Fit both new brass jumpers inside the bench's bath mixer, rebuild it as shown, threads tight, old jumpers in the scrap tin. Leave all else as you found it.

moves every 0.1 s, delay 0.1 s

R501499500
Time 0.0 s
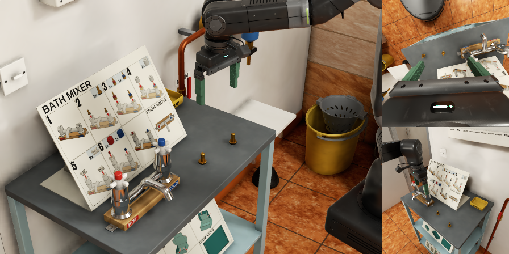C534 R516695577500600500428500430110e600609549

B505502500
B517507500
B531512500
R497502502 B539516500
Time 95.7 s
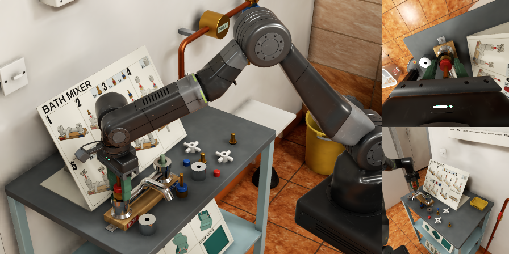C534 R456739534500600500438500578043e537635536

hold
R502499501500500500460
R502499501500500500460
R501499500500500500460
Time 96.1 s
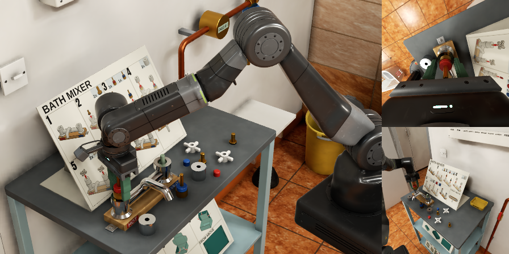C534 R456739534500600500440500580043e537635536

hold
R501499499500500501470
hold
hold
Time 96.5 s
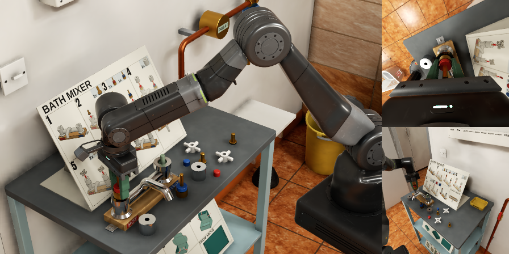C534 R456739534500600500440500580030e537635537

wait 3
R501499499500486500500
R501498499500471500500
R501497499500459500500
R502497499500450500500
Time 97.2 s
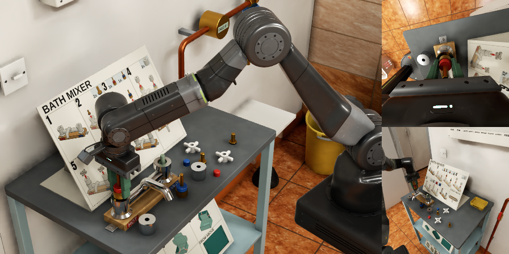C534 R456739534500600500420500560030e537635536

R502497499500445500500
R502497499500444500500
R502497499500444500500
R502497499500444500500
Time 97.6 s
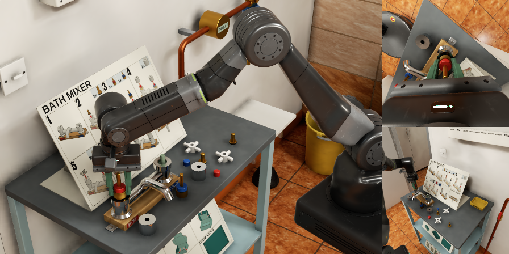C534 R456739534500600500402500482030e537635536

R503497499500444500500
R503497499500444500500
R503497499500444500500
R503497499500444500500
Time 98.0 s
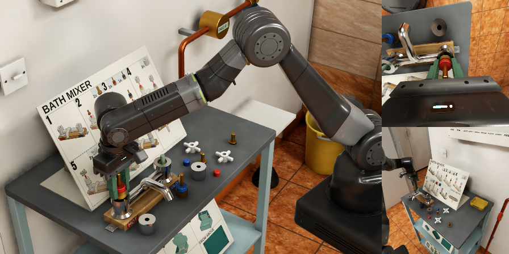C534 R456739534500600500447500415030e537635536

R503497499500444500500
R503497500500444500500
R503497500500444500500
R503497500500444500500
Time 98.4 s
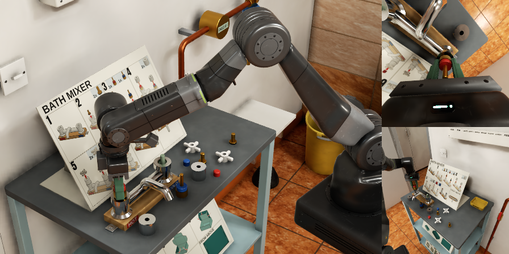C534 R455739534500600500528500404030e537635536

R503497500500445500500
R503497500500445500500
R503497501500444500500
R503497501500444500500
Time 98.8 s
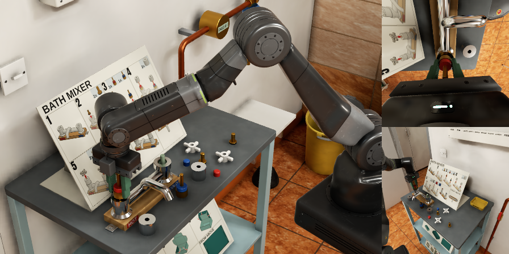C534 R456739534500600500590500456030e537635536

R503497501500444500500
R502497501500444500500
R502497501500444500500
R502497501500444500500
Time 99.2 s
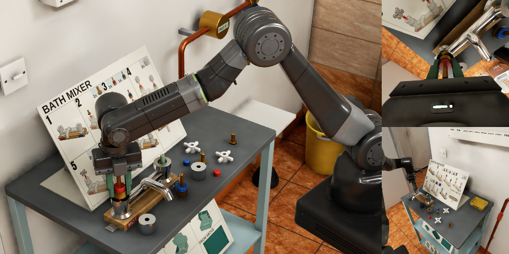C534 R456739534500600500593500537030e537635536

R502497501500444500500
R502497501500446500500
R501497501500454500500
R501497500500466500500
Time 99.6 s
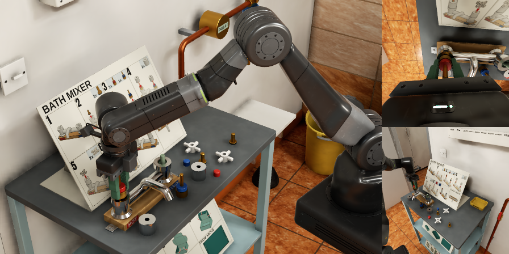C534 R456739534500600500537500593030e537635536

R501497500500481500500
hold
hold
hold
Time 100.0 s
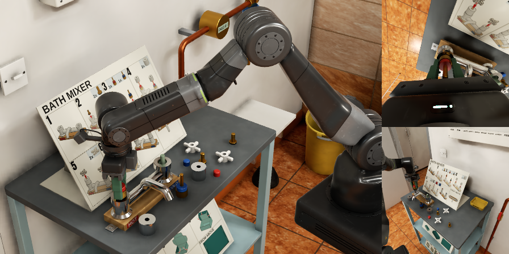C534 R456739534500600500513500599030e537635537

R501497500500500500513
hold
hold
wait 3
R502500500500508500500
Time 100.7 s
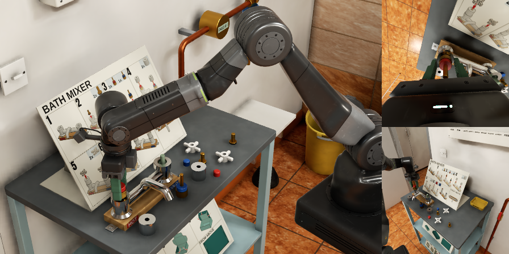C534 R456738534500600500513500599043e537635537

R502500500500522500500
R501499501500536500500
R501499501500547500500
R501500500500553500500
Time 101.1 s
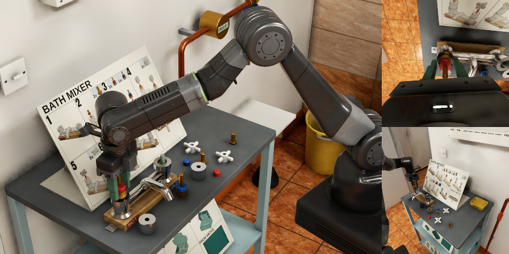C534 R456738534500600500551500586043e537635537

R501500500500555500500
R501499500500555500500
R502499500500555500500
R502499500500555500500
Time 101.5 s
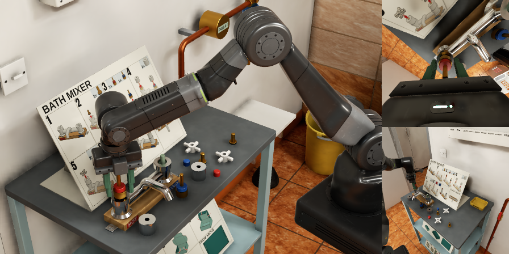C534 R456738534500600500598500520043e537635536

R501499500500555500500
R501499500500555500500
R501500500500555500500
R501500501500555500500
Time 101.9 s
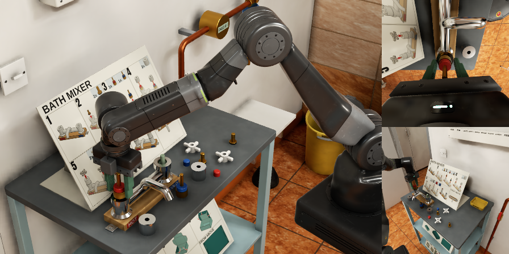C534 R456739534500600500580500440043e537635536

R501499501500555500500
R502499500500554500500
R502499500500554500500
R501499500500555500500
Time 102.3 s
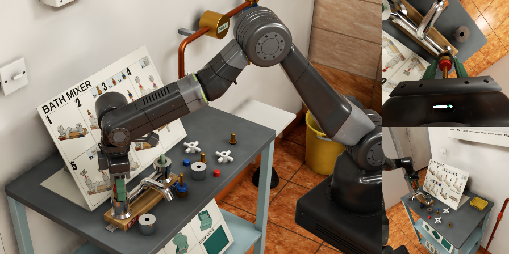C534 R456739534500600500510500401043e537635536

R501499500500555500500
R501500500500555500500
R501500500500555500500
R501499500500555501500
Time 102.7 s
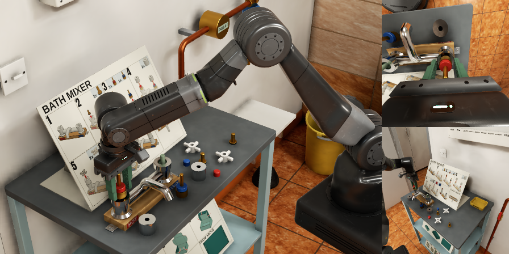C534 R456739534501600500433501426043e537635536

R501499500500555501500
R501499500500550500500
R501499501499542500500
R501499500500529500500
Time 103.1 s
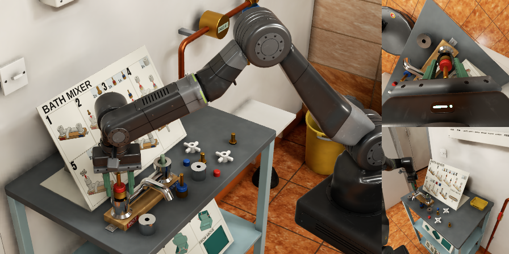C534 R456739534501600500400501495043e537635536

R502499500500513500500
hold
hold
R501499500500500500460
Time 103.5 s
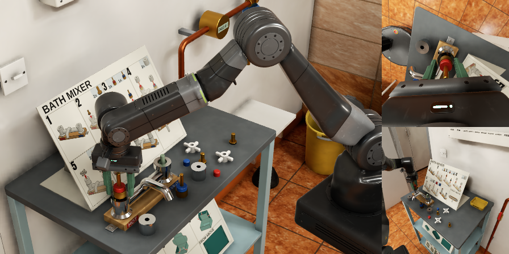C534 R456739534501600500401501513043e537635536

R501499500500500500460
R501499500500500501460
hold
R501499500500500500500
R502499500500500500490
R502499500500500500490
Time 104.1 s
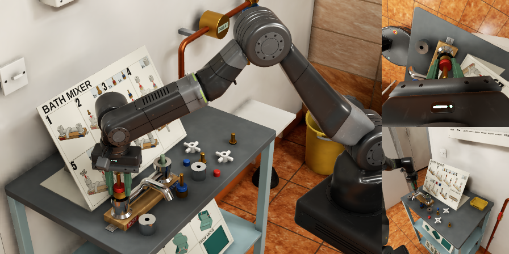C534 R456739534500600500401500513030e537635536

R502499500500500499490
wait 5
R502498500500481500500
R502498500500461500500
R502497500500451500500
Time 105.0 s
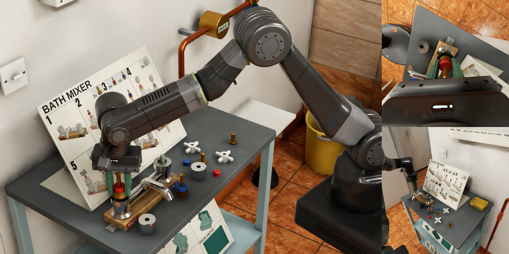C534 R456739534500600500400500502030e537635536

R502497500500447500500
R502497500500446500500
R502497500500445500500
R502497500500445500500
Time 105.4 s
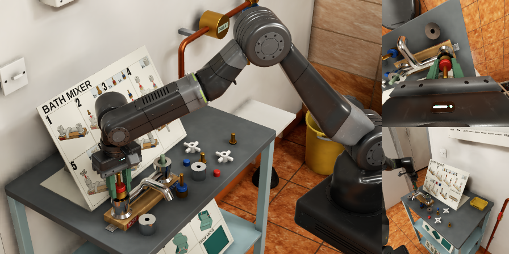C534 R456739534500600500427500431030e537635537

R502497500500445500500
R502497500500445500500
R502497500500445500500
R502496500500445500500
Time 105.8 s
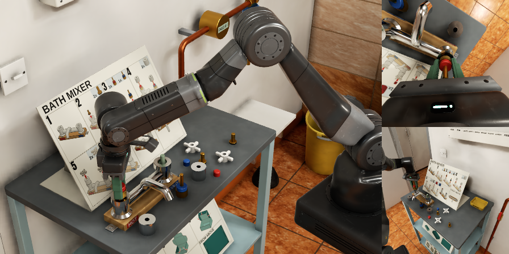C534 R456739534500600500502500400030e537635537

R502496500500445501500
R502496500500445501500
R502496500500446500500
R502496500500449500500
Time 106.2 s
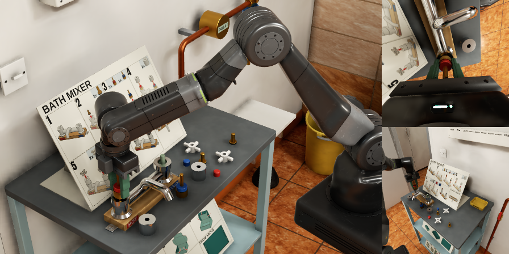C534 R456739534500600500576500435030e537635536

R502496500500456501500
R502497500500474500500
R502497499500491500500
hold
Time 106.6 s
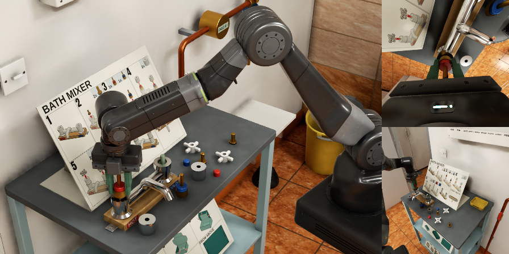C534 R456738534500600500599500490030e537634537

R501499500
hold
R501495501
R501488500
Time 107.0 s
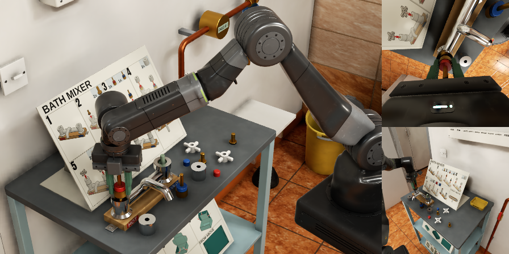C534 R456738534500600500600500491030e537635536

R502480501500501501500
R503474504500504500500
R505474509500509500500
R508481514500515500500
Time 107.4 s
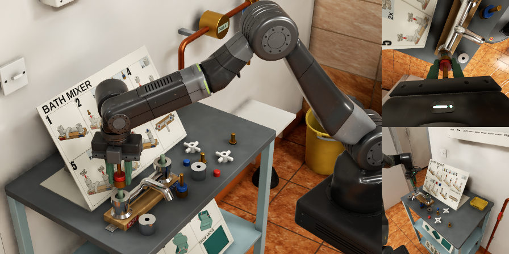C534 R457729535500600500599500487030e540632537

R510488518500518500500
R510491519500519500500
R511494519500519500500
R511496519500519500500
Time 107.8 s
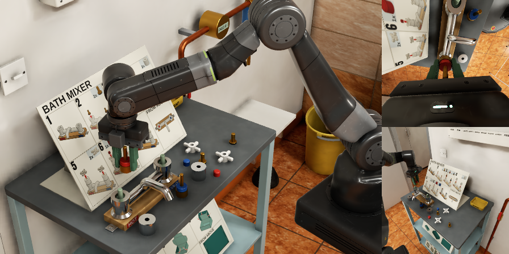C534 R460725543500600500592500461030e545628541

R511497519500520500500
R510497518500520500500
R510499519500519500500
R510500519500519500500
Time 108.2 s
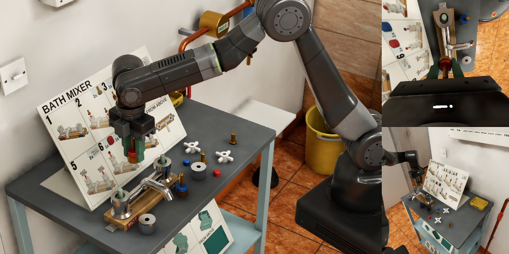C534 R465724551500600500576500435030e548625545

R511500519500519500500
R511500518500519500500
R511502518501519500500
R510502519501519500500
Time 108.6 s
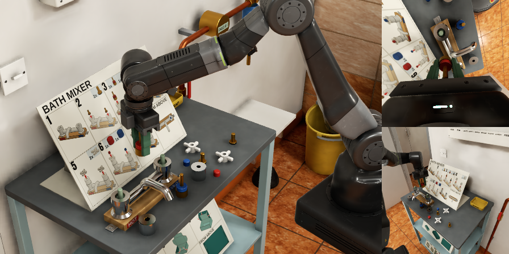C534 R469725559500600500554500416030e550623549

R510503519500519500500
R510503519500519500500
R511504518500519500500
R511505518500519500500
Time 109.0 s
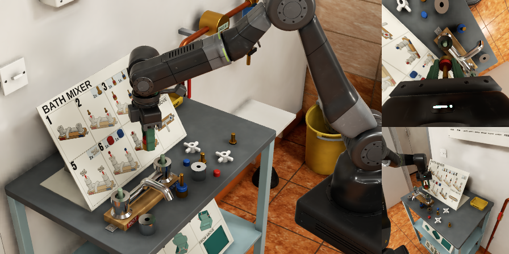C534 R473727567500600500527500404030e552622552

R511506519500519500500
R511507519500519500500
R511508518500519500500
R510509518500519500500
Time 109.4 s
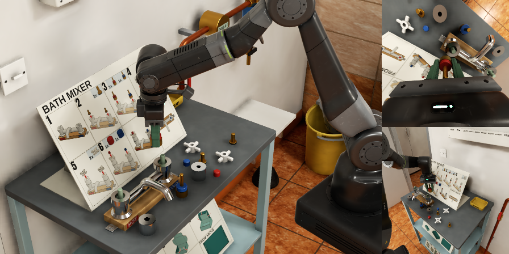C534 R477730576500600500498500400030e553621556

R510511519500519500500
R511513519500519500500
R511515518500519500500
R510518518501519500500
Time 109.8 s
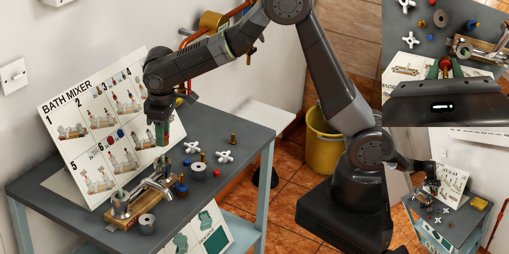C534 R481736584501600500469500405030e552622559

R510525518501518500500
R510534517500517501500
R508537512500513501500
R505531506500507500500
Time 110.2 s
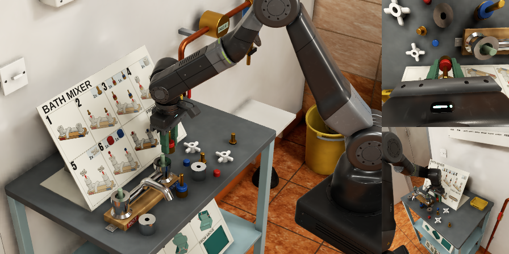C534 R485749591500600500445500417030e547625564

R502522502
R501514500
R502507499
hold
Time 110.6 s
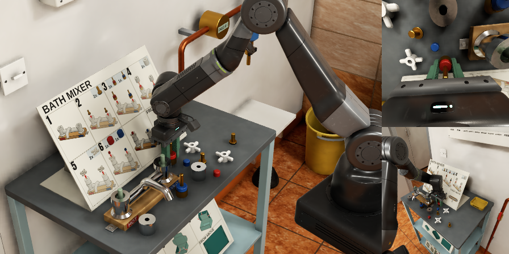C534 R485758592501600500442500419030e541630566

hold
R501500500500500500520
hold
hold
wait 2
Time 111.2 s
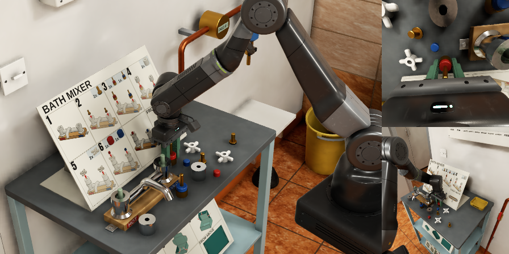C534 R485758592500600500442500419043e541630566

hold
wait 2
R502492500
R502483500
R501470500
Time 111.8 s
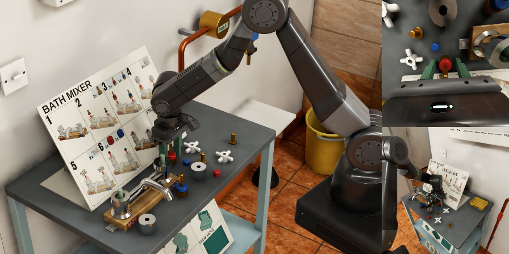C534 R486756592500600500442500419050e542630566

R501460499
R500460498
R499467495500500500480
R493473484
